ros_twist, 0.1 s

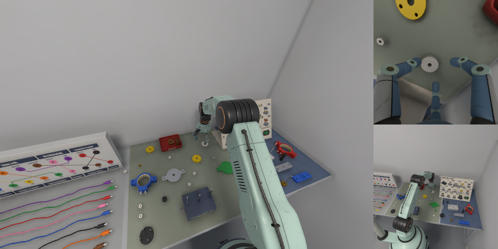R 596 -117 62, -1 0 -100, 100 1 -1, 67, tips 0 -41 147, 35 21 146, -37 21 146. Base. Camera 52 183 700, 73 -24 -64, -32 -95 0

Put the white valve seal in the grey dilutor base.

twist: {linear: {x: -0.020, y: -0.046, z: -0.068}, angular: {x: 0.00, y: 0.00, z: 0.00}}
gripper: {position: 0.067}
thumb: {thumb_x: 0.000, thumb_y: 0.000, thumb_z: 0.000}
index: {index_x: 0.000, index_y: 0.000, index_z: 0.000}
middle: {middle_x: 0.000, middle_y: 0.000, middle_z: 0.000}
cmd_vel: {linear: {x: 0.000, y: 0.000}, angular: {z: 0.00}}
